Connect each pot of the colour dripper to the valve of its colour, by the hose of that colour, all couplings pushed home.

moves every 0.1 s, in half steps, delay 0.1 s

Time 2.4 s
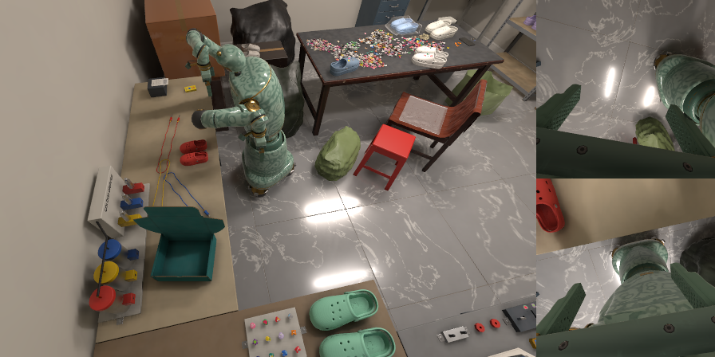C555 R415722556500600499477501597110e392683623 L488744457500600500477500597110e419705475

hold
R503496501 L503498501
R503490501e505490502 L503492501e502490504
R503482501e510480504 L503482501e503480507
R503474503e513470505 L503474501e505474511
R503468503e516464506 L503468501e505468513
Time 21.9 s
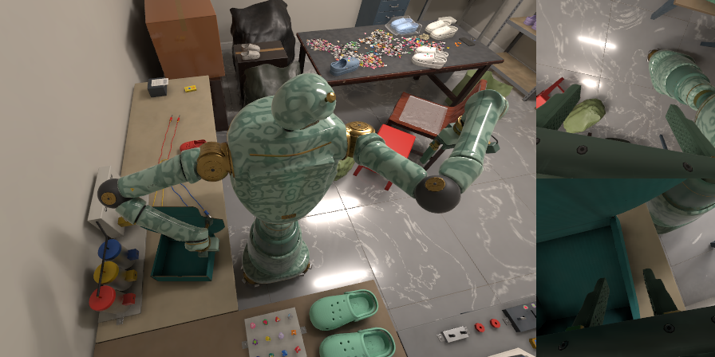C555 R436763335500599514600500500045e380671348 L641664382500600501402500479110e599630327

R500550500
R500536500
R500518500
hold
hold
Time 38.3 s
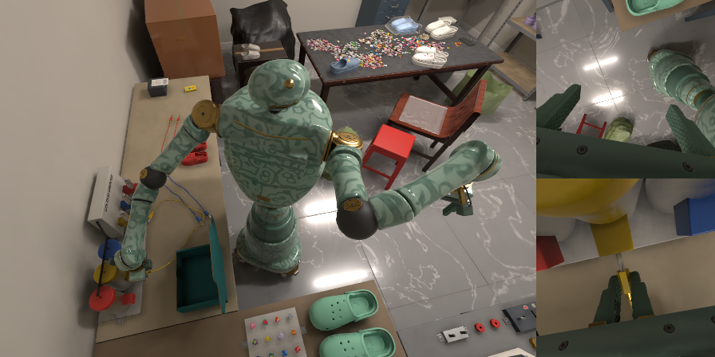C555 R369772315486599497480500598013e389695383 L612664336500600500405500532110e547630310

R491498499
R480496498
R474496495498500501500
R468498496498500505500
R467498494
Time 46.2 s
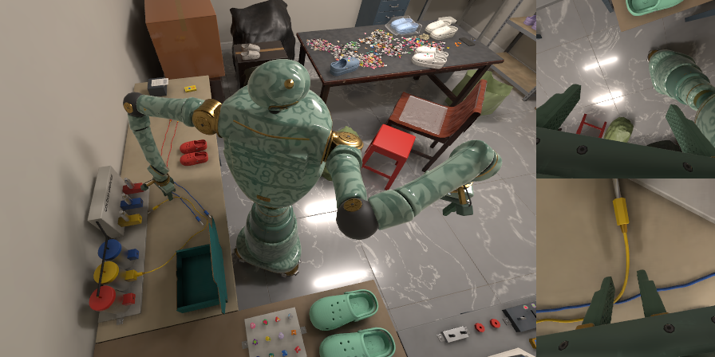C555 R368778409491599489422499563035e370659446 L612664337500600500405500532110e547630310

R470476437499472498500
R473486446499476498500
R480490463500484500500
R491494482500492500500
R498498494
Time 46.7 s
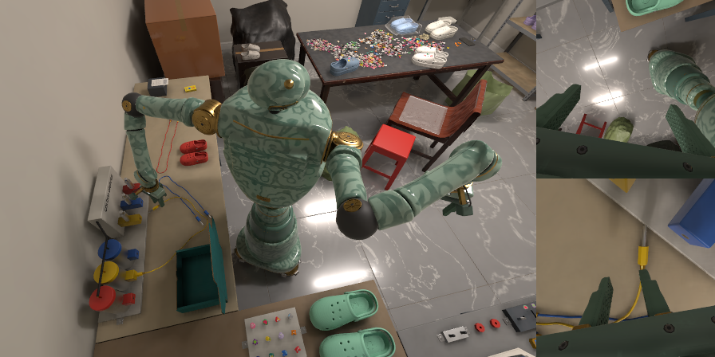C555 R362774397493599488412500548035e370661445 L612664336500600500405500532110e547630310

hold
hold
R492508501500508500500
R482518503500518500500
R472528505500526500500
R466536506501532502500
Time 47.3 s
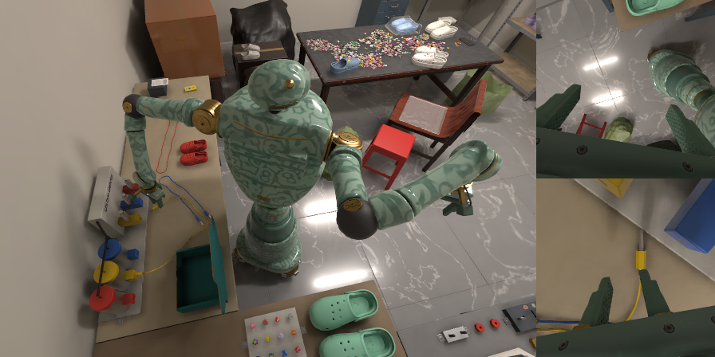C555 R359777397493599489417500555035e370664444 L612664336500600500405500532110e547630310

R471540503499526503500
R484538502498516501500
R492528501500508500500
R498518501
hold
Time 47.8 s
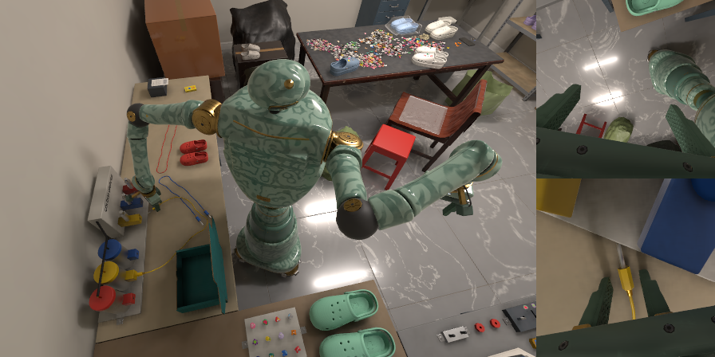C555 R354786398491599490428500569035e370672442 L612664336500600500405500532110e547630310

hold
hold
R501502502500500500465
hold
hold
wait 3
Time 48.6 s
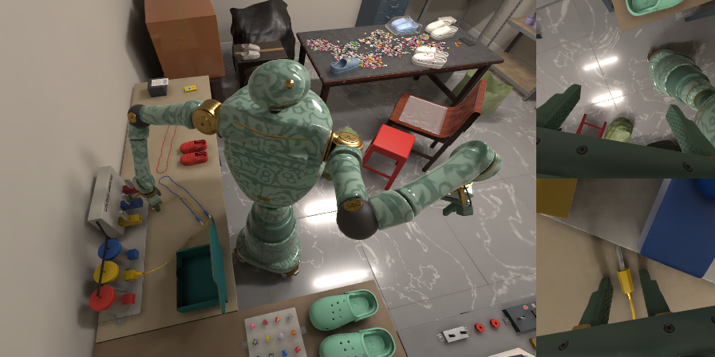C555 R354786398490599489428500569018e370672442 L612664336500600500405500532110e547630310

hold
hold
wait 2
R503492501
R507480501
R518466497501506502500
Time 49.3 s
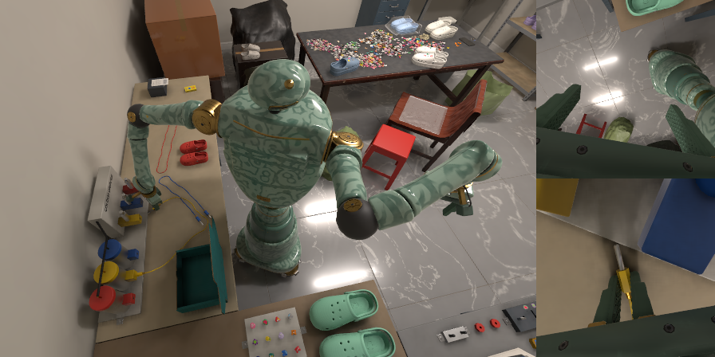C555 R355785398490599490428500569013e370670442 L612664336500600500405500532110e547630310

R530456490500514500500
R541454472500528500500
R545456453500542500500
R541462437500554500500
R530468431500558500500
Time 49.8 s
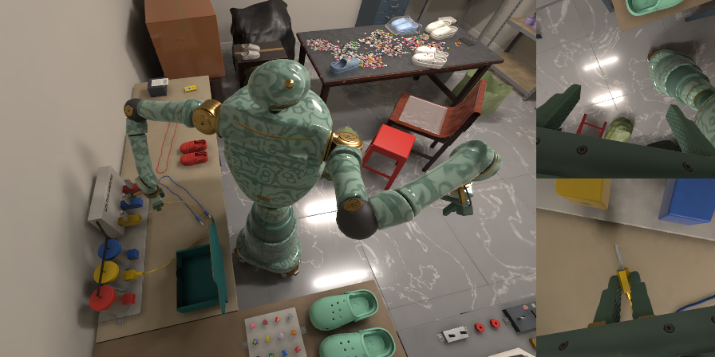C555 R364773389487599493452500588013e369667442 L612664337500600500405500532110e547630310

R513478436500550500500
R497490451500538500500e500528474
R488500470500522500500e500518478
R485504485500510500500
hold
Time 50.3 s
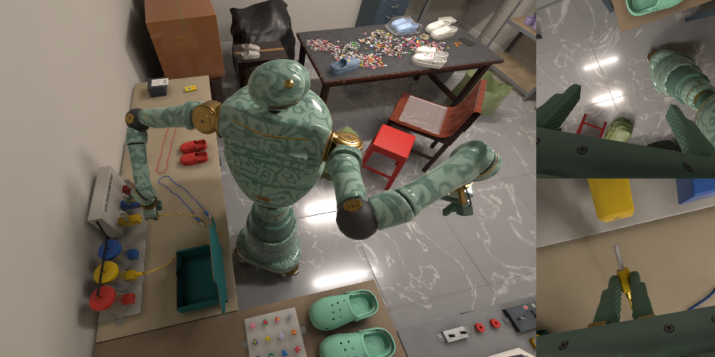C555 R364771378486599498480500598013e369673436 L612664336500600500405500532110e547630310

R497502499
R500500500
hold
R499500503
R489502505
R479502507500498500500
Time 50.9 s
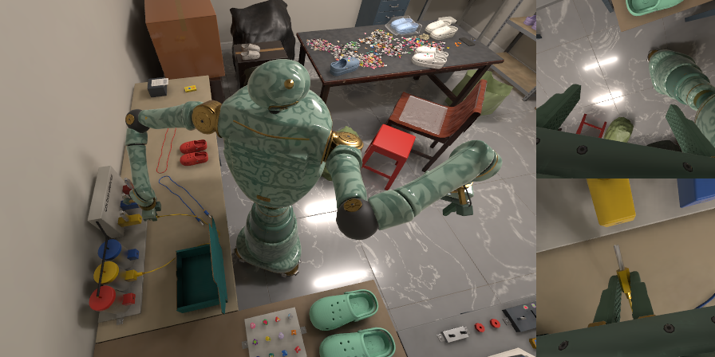C555 R363771378486599497480500598013e370673436 L612664336500600500405500532110e547630310

R474502506
R473500503
R477500501
R484500498
R492500497
